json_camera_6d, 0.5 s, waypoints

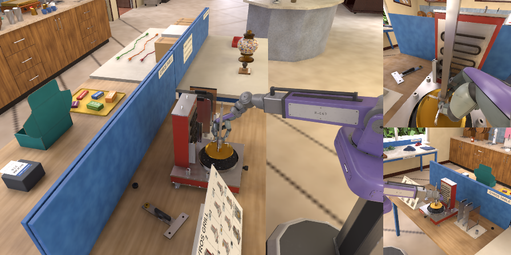R 138 51 1302, -11 99 9, -98 -13 18, 20, tips 14 27 122, 24 63 123, 6 61 123, -8 29 64, -17 31 56. Base. Camera 1021, -1 -81 -59
{"arm": {"position": [0.138, 0.051, 1.302], "rotation": [-0.186, 0.066, -0.980, -0.976, -0.128, 0.177], "gripper": 0.020, "thumb": [0.014, 0.027, 0.122], "index": [0.024, 0.063, 0.123], "middle": [0.006, 0.061, 0.123], "ring": [-0.008, 0.029, 0.064], "little": [-0.017, 0.031, 0.056]}, "base": [0.000, 0.000, 0.000]}

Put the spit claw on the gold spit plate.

{"arm": {"position": [0.139, 0.053, 1.303], "rotation": [-0.202, 0.064, -0.977, -0.972, -0.138, 0.192], "gripper": 0.027, "thumb": [0.014, 0.023, 0.122], "index": [0.024, 0.069, 0.123], "middle": [0.005, 0.067, 0.123], "ring": [-0.007, 0.029, 0.064], "little": [-0.017, 0.032, 0.056]}, "base": [0.000, 0.001, 0.000]}
